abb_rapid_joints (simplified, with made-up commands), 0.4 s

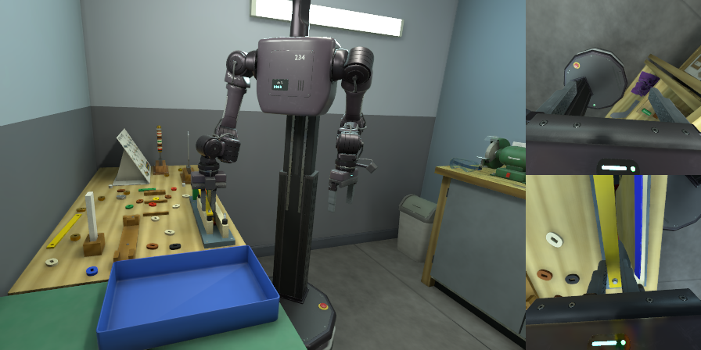R joints 1 12 -31 99 61 -102 109, 400 -173 881, -2 -3 -100, -66 75 -1, 19. L joints -47 -3 2 135 7 -88 58, 222 241 911, 0 0 -100, 93 -36 0, 110. Torso joints 870. Base. Camera 1208 342 1252, -90 -36 -26, -38 92 5
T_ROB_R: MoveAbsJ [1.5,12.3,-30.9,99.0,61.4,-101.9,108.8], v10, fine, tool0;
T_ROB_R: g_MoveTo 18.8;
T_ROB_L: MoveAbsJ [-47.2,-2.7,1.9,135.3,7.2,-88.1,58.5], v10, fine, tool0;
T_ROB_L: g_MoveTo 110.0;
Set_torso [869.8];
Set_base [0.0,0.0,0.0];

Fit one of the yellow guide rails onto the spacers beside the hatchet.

T_ROB_R: MoveAbsJ [-0.5,10.5,-28.2,99.9,61.8,-99.5,106.0], v30, fine, tool0;
T_ROB_R: g_MoveTo 0.0;
